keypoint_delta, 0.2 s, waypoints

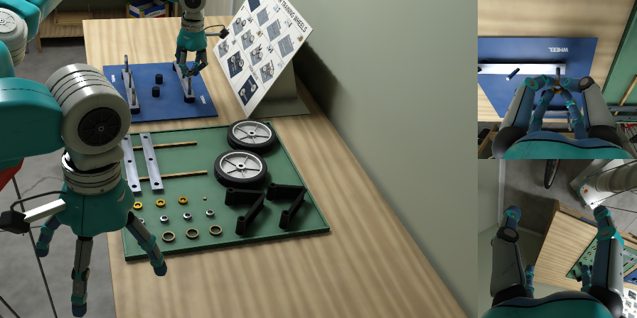R -124 503 439, -1 100 0, 12 0 99, 126, tips 0 -73 123, 72 0 123, 0 72 123, -72 0 123. L -71 720 1321, 0 100 1, 87 1 -49, 16, tips 0 14 122, 13 0 123, 0 -16 123, -16 0 123. Base. Camera 1677, 5 61 79, 100 -9 0

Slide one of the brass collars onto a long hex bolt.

R500500500 L501505500486500507513500492t500495498i493498497m499511495r511499495 B500500500
